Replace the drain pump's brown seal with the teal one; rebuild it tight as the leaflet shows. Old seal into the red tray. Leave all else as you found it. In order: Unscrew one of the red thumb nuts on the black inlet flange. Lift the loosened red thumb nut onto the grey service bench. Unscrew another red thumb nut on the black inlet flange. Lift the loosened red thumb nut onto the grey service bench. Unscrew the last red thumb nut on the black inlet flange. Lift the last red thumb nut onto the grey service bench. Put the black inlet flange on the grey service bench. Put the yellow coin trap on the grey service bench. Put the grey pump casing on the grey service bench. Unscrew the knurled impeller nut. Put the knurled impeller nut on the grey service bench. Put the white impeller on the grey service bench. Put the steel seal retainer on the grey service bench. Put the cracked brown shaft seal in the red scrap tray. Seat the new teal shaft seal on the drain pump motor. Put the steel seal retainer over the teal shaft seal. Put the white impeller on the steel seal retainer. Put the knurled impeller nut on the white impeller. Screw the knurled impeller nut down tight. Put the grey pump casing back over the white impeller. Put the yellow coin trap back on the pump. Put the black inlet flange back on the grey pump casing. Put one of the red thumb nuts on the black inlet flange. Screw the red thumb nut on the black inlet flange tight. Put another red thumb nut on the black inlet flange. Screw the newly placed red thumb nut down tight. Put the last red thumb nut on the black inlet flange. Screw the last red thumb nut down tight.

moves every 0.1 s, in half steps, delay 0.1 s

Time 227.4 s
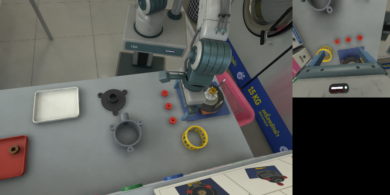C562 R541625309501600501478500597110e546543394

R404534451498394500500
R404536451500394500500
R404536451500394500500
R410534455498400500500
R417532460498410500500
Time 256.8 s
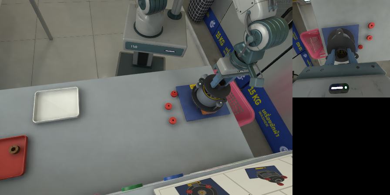C562 R580622329501600501402501480037e544537405

R500518502
R498518500
R500518500
R500516500
R500510500
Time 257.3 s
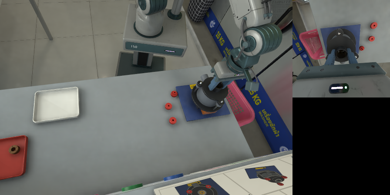C562 R580627329501600501402501480037e546538404

hold
hold
R498504500500502500515
hold
R500504500
hold
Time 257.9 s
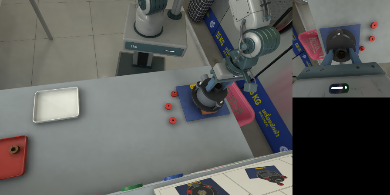C562 R580628329501600501402501481052e546538404

hold
hold
R500488500
R500476500
R498464500
R494460499
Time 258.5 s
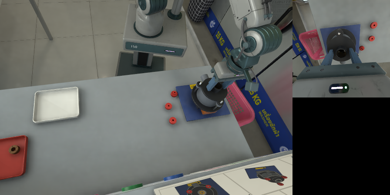C562 R580626329501600501402501481052e546537404

R480458487
R459458472
R436468457
R418482446500498500488
R412504443
